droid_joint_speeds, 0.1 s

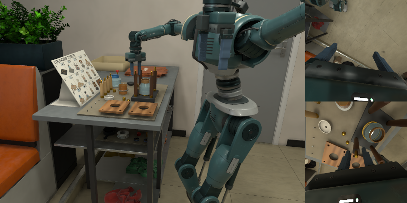R joints 31 90 -39 118 -94 83 102, 342 -414 184, 1 0 -100, -96 -29 0, 34. L joints 26 118 -6 116 122 -98 20, 290 420 413, 0 0 -100, 0 100 0, 110. Torso joints 459. Base. Camera 603 1025 534, -23 -91 -34, -97 24 2

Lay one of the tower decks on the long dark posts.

[0.23, 0.04, 0.27, 0.02, 0.27, 0.42, -0.01, 0.69, 0.00, 0.00, 0.00, 0.00, 0.00, 0.00, 0.00, 0.00, -0.001, 0.000, 0.000, 0.00]
